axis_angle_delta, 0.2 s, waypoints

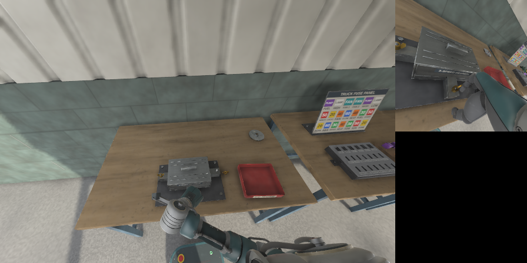R 321 -6 890, 0 -1 -100, 79 -61 1, 27, tips 15 17 124, 15 76 125, 6 43 74, -10 40 66, -21 39 59. Base. Head -8 47. Camera 130 -13 1568, 68 -9 -73, -14 -99 0

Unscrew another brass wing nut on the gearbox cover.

position: 1.1 0.4 0.0; gripper: 2.7; thumb: 0.0 0.0 0.0; index: 0.1 0.0 0.0; middle: 0.0 0.0 0.0; ring: 0.0 0.0 0.0; little: 0.0 0.0 0.0
base: 0.0 0.0 0.0
